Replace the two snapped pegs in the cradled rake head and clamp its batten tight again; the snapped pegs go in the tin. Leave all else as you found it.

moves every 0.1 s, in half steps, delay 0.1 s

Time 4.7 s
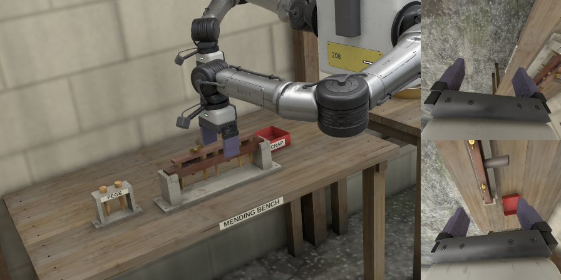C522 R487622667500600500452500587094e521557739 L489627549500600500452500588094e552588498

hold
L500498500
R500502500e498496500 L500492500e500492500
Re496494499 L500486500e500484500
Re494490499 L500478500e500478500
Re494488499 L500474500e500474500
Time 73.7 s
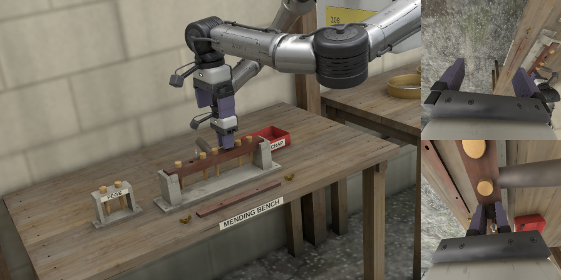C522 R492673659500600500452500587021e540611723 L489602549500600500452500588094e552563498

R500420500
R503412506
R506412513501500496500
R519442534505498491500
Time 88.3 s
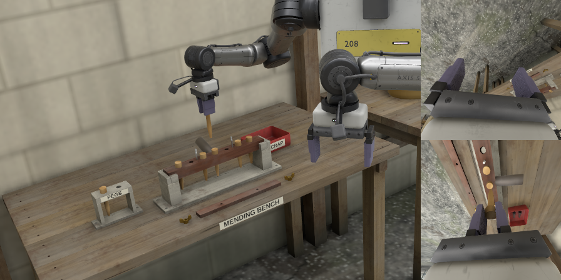C522 R482641655500600500451500587021e543610704 L549614489500600500410500544094e631576484

R553550521
R526544510
R504526501
R500510500
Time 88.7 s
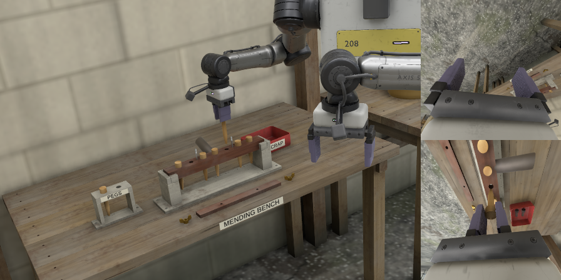C522 R492651659500600500451500587021e560610704 L549614489500600500410500544094e631575484

hold
hold
R498516500
R496530501e512528482
R498540500e518546467
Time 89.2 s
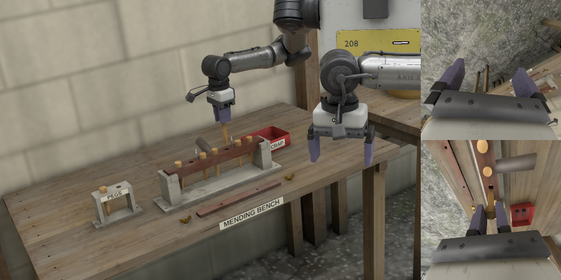C522 R492652659500600500451500587021e560610704 L549614489500600500410500544094e631575484

R502544500e518538471
R502556500e515526480
R500566502
R500568500
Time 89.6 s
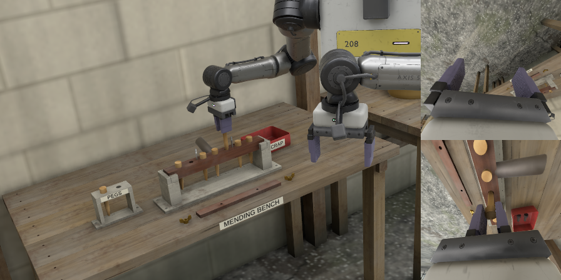C522 R492662660500600500452500587021e564618698 L549614489500600500410500544094e631575484

R502562500
R502546500
R500528500500500500515
R500514500
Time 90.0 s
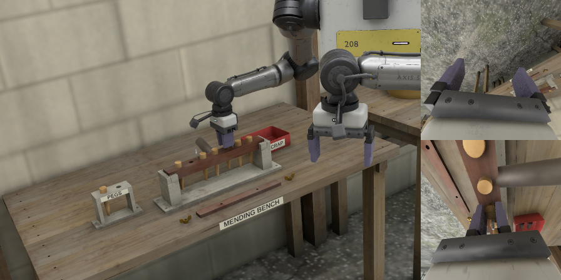C522 R492675660500600500451500587021e565621695 L549614489500600500410500544094e631576484

hold
hold
hold
hold
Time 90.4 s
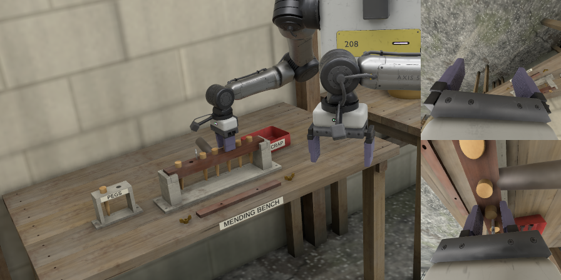C522 R492676660500600500451500587036e565622695 L549614489500600500410500544094e631576484

R496470499
R487440494
R459430484
R431442469
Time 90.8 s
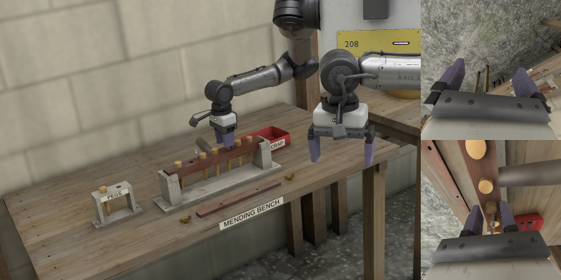C522 R491670659500600500451500587036e564620696 L550614489500600500410500544094e631576484

R407464459
R399484456
R396500454
R396506454
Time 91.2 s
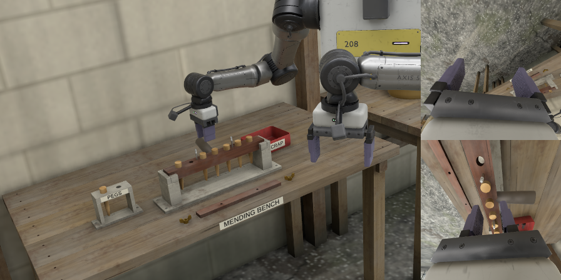C522 R474662652500600500451500587036e543623695 L549614489500600500410500544094e631576484

R396508454
R396508454
R396508454
R396508454
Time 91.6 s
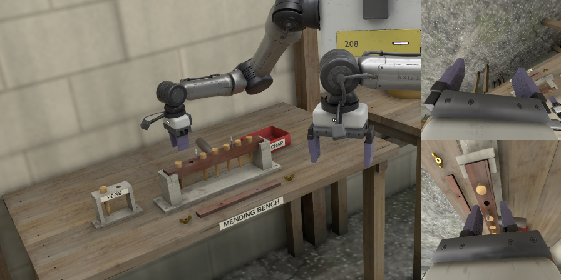C522 R452664642501600500451500587036e521625686 L549614489500600500410500544094e631576484

R396508454
R396508454
R396508454
R396508454
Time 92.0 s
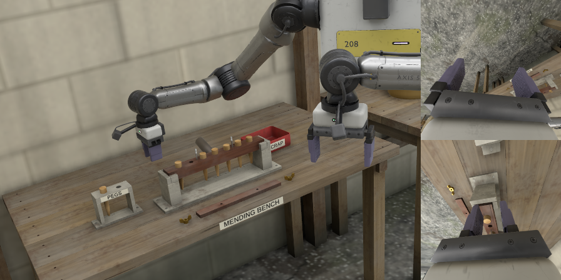C522 R431666633501600500452500587036e501624675 L549614489500600500410500544094e631576484

R396508454
R398510454
R403514455
R409516456
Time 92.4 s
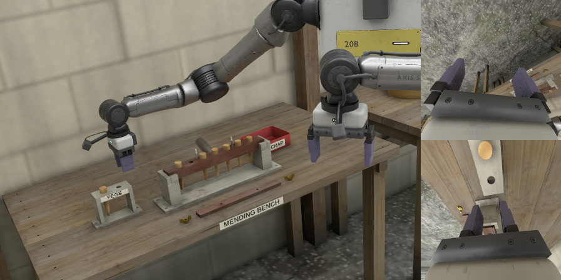C522 R409667624501600500452500588036e483618658 L549614489500600500410500544094e631576484

R426520466e442458407
R448524475e458464421
R472520488
hold
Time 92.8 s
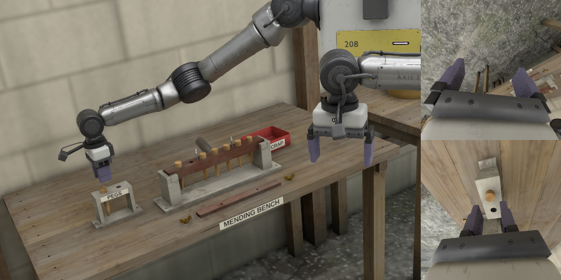C522 R394671617501600500452500588036e471609639 L549614489500600500410500544094e631575484

hold
hold
R500502498
hold
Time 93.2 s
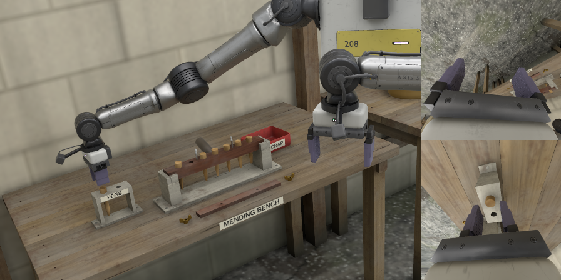C522 R393672617500600500452500587036e470609636 L549614489500600500410500544094e631575484

R500506498
R502520500
R502532500
R502538500
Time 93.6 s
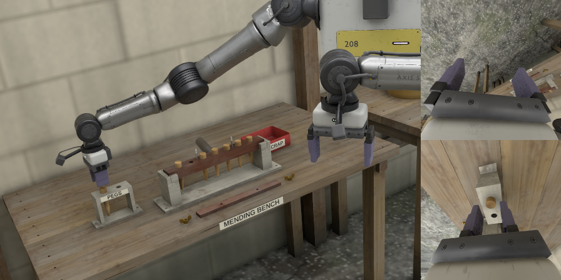C522 R392674616500600500451500587036e470609635 L549614489500600500410500544094e631576484

R500534500500500500465
R500522500
R500510500
hold
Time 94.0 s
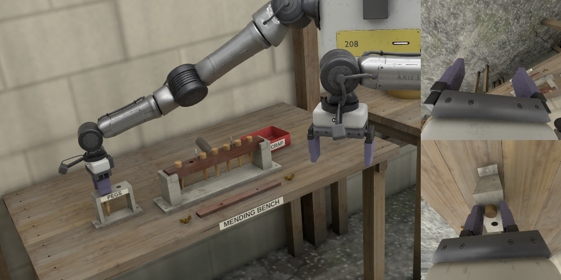C522 R393680616501600500451500587032e469608630 L549614489500600500410500544094e631576484

hold
hold
hold
hold
R500476500
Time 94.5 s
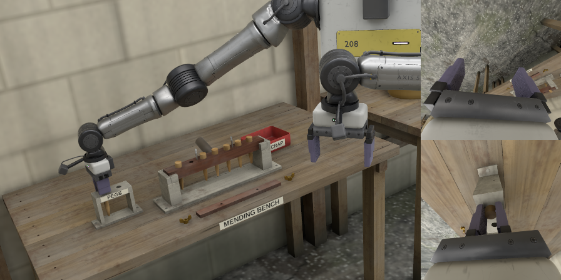C522 R393681616500600500451500587021e469608629 L549614489500600500410500544094e631576484

R500448500
R498428502
R500422500
R502418500
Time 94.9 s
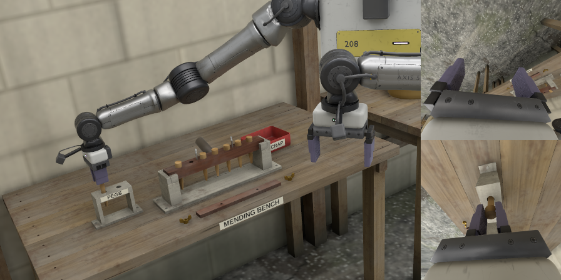C522 R393670616500600501451500587021e470609636 L549614489500600500410500544094e631576484

R507420503
R528428512
R555440520
R581462531
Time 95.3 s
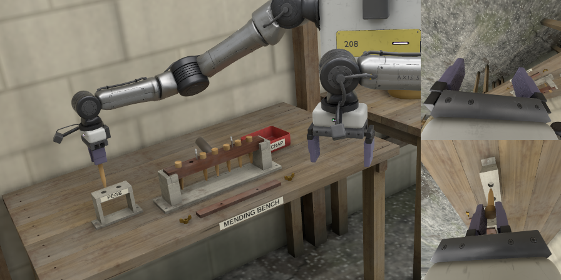C522 R396654618500600500452500587021e471607647 L549614489500600500410500544094e631576484

R594480537
R601490540
R601490542e572526581
R601490542e568510583
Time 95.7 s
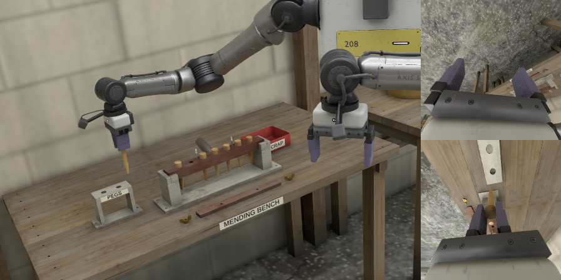C522 R416649625500600500451500587021e483612666 L549614489500600500410500544094e631576484

R599490540e567492587
R601490540e565480586
R600490538e568478579
R600492538e576494564
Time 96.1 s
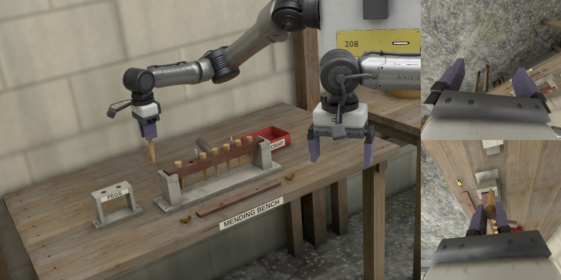C522 R436646633500600500451499587021e496611683 L549614489500600500410500544094e631575484

R598494538e584506553
R594504537
R584516534
R558530522
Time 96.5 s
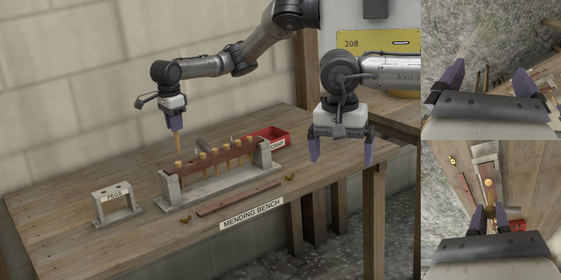C522 R456646641500600500451500587021e513611695 L549614489500600500410500544094e631575484

R528536510
R508524503
hold
R500502500
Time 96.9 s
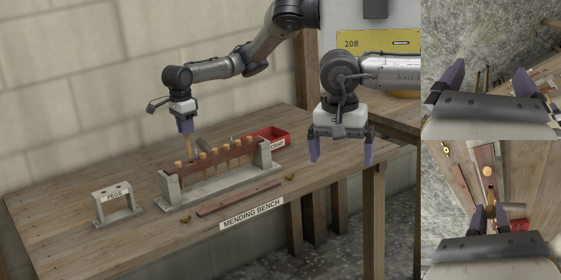C522 R462651643500600500451500587021e522613697 L549614489500600500410500544094e631575484

hold
R498502498
R500514500
R500530500
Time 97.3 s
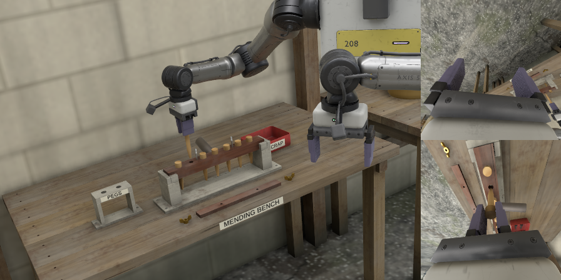C522 R462651643500600500451500587021e522613697 L549614489500600500410500544094e631575484

R502540500
R500544500
R500556500
R500566500
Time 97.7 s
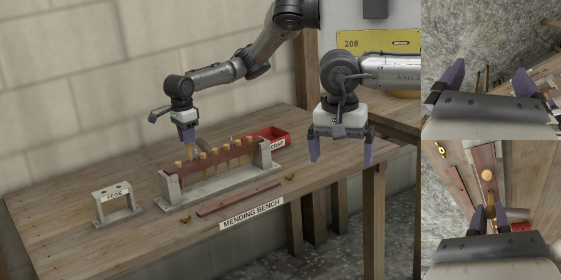C522 R462660643500600500451500587021e523615696 L549614489500600500410500544094e631575484

R502568500
R502562500
R500546500
R500528500500500502515
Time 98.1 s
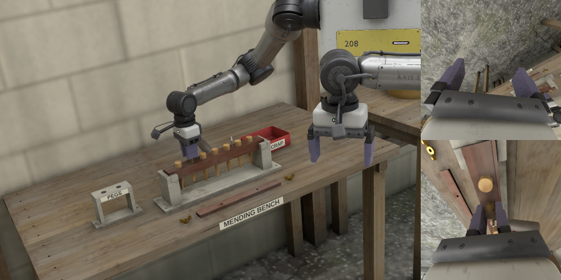C522 R462674643501600500451500587021e525619694 L549614489500600500410500544094e631575484

R500512500
R500506502500500500500
hold
hold
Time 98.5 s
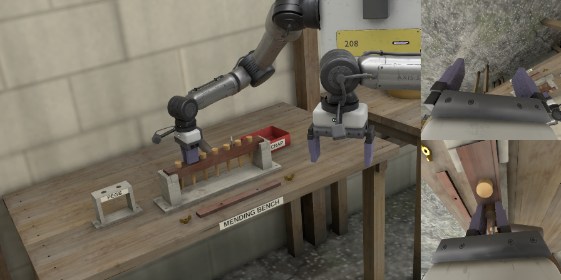C522 R462676643500600500451500587024e526620693 L549614489500600500410500544094e631575484

hold
hold
hold
R500494500 L500496500
R500482500e500484500 L500484500e500482500
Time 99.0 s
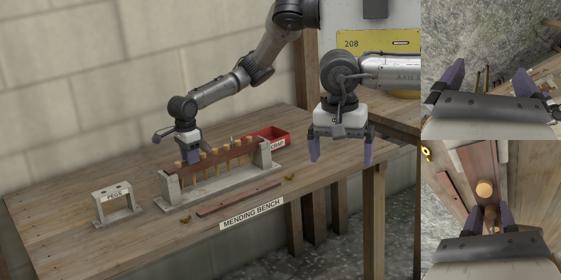C522 R462676643500600500451500587036e526620693 L549614489500600500410500544094e631575484

R500466500e500466500 L500466500e500464500
R500452500e500454500 L500450498e500452500
R500446500e500452502 L500446500e500452500
R500448500e500452502 L500448500e498452500
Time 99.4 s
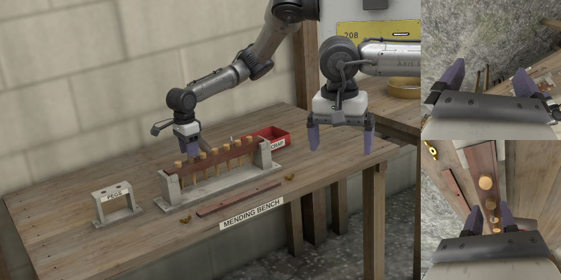C522 R462668643500600500451500587036e526615693 L549606489500600500410500544094e631569484

R500456500e500454500 L500454500e500454500
R500470500e502460498 L500468500e500462500
R502486500e502476498 L500486500e500480500
R502496500
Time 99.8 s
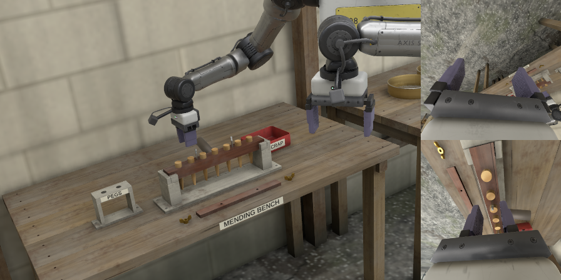C522 R462660643500600500451500587036e526605693 L549598489500600500410500544094e631560484

hold
hold
hold
B500501499
B505508493
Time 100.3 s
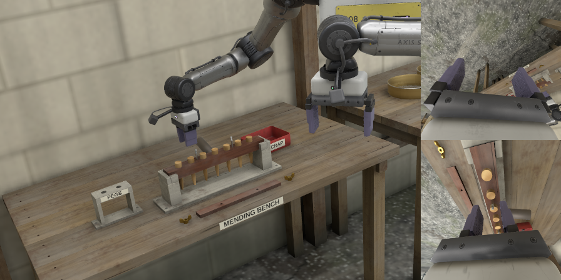C522 R462660643500600500451500587036e526604693 L549598489500600500410500544094e631559484

R500500500 B514520482
B523533470
B529542462
B529545460
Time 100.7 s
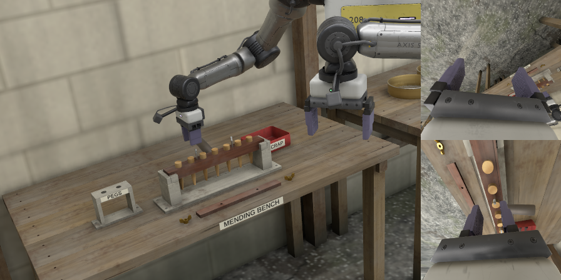C522 R467660642500600500455500590036e534604689 L548598485500600500412500548094e629559475

B525542464
B518532473
B509517486
hold
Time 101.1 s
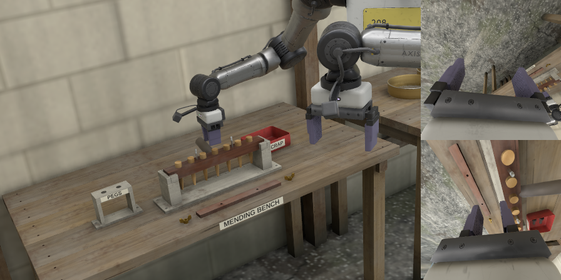C522 R483660638500600500465500594036e553604679 L547598474500600500417500556094e626559457

hold
hold
hold
hold
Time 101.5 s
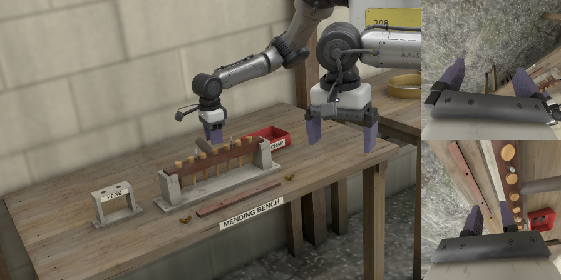C522 R483660639500600500465500594036e554604679 L546598474500600500418500557094e626559456

hold
R511524490500500500511
R521548479
R534572469
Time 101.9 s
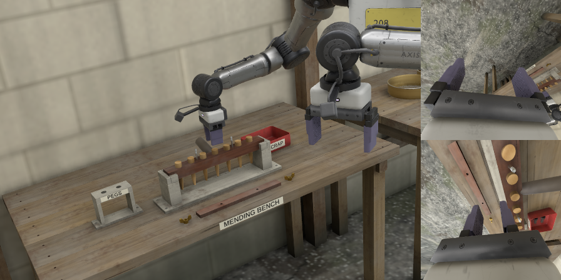C522 R484661638500600500465500594036e554605678 L546598474500600500418500557094e626559456

R538582466
R540588466500498500500
R538590466500494500500
R534592469500488500500
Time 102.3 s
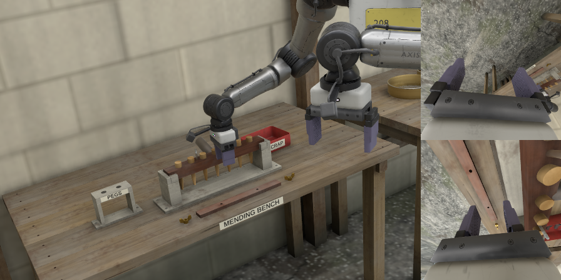C522 R491678632500600500465500594047e559611673 L546598474500600500418500557094e626559456

R529588474500484500500
R520572483500482500500
R509550491500484500500
R502524498500490500500
